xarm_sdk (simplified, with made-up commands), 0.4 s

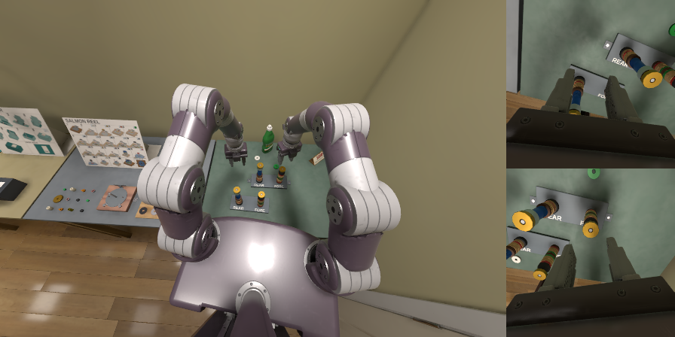R 484 -55 246, 0 0 -100, 50 -87 0, 46. L 435 168 229, 0 0 -100, 30 -96 0, 46. Base. Camera 10 13 914, 51 10 -86, 18 -98 0
right.set_servo_cartesian([484.4, -54.8, 246.1, 180.0, -0.2, 29.8])
right.set_gripper_position(417)
left.set_servo_cartesian([434.9, 168.0, 229.4, 179.9, -0.2, 17.2])
left.set_gripper_position(417)
base.move(0.0, 0.0, 0.0)

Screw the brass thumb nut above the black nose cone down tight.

finish()
